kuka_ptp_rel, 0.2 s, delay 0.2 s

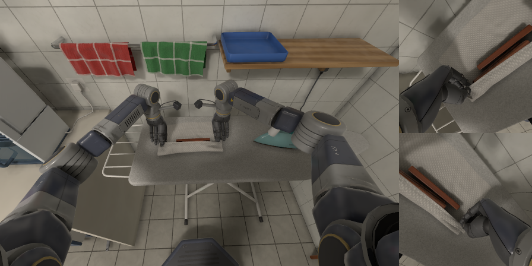R joints 19 76 -87 54 -103 84 -149, 546 -119 919, -61 -4 -79, 79 6 -62, 0, tips 14 46 121, 21 51 125, 4 52 125, -12 47 122, -28 49 110. L joints 19 65 -67 55 57 -94 27, 543 134 919, -61 4 -79, -79 5 62, 0, tips 19 -47 121, 24 -58 127, 4 -48 122, -13 -48 122, -28 -50 109. Torso joints 637. Base. Camera 112 -5 1494, 64 -4 -77, -7 -100 0

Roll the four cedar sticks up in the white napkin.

; hold
